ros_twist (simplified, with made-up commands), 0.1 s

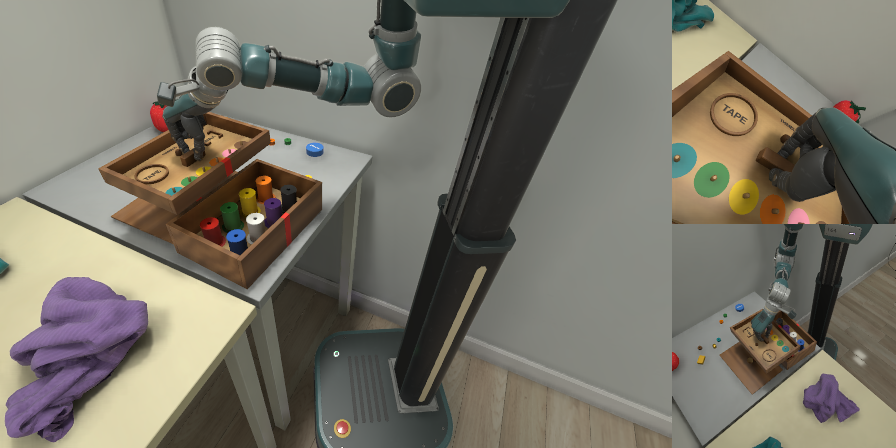R 434 -201 163, 0 0 -100, 85 -52 0, 3, tips 15 33 124, 16 58 125, 6 45 63, -10 43 56, -22 41 51. Base. Camera 199 453 550, -7 -74 -67, -100 7 3

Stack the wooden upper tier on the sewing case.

twist: {linear: {x: -0.164, y: 0.088, z: -0.021}, angular: {x: 0.00, y: 0.00, z: 0.00}}
gripper: {position: 0.000}
thumb: {thumb_x: 0.000, thumb_y: 0.000, thumb_z: 0.000}
index: {index_x: 0.000, index_y: 0.000, index_z: 0.000}
middle: {middle_x: 0.000, middle_y: 0.000, middle_z: 0.000}
ring: {ring_x: 0.000, ring_y: 0.000, ring_z: 0.000}
little: {little_x: 0.000, little_y: 0.000, little_z: 0.000}
cmd_vel: {linear: {x: 0.000, y: 0.000}, angular: {z: 0.00}}
